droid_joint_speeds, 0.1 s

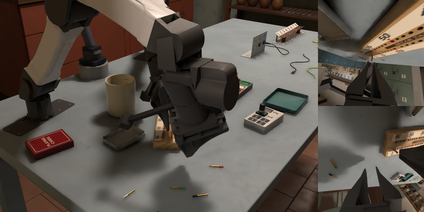R joints -7 39 72 64 63 -39, 491 -303 42, 15 44 -88, -57 77 28, 26. L joints 59 63 37 33 102 10, 424 -248 49, 55 -51 -66, 68 73 0, 13. Camera 720 -833 441, -43 77 -46, 87 49 0

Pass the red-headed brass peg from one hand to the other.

[0.40, 0.57, -1.15, 0.41, 0.96, 0.83, 0.66, -0.33, -0.24, 0.04, 0.40, -1.09, -0.45, 0.83]
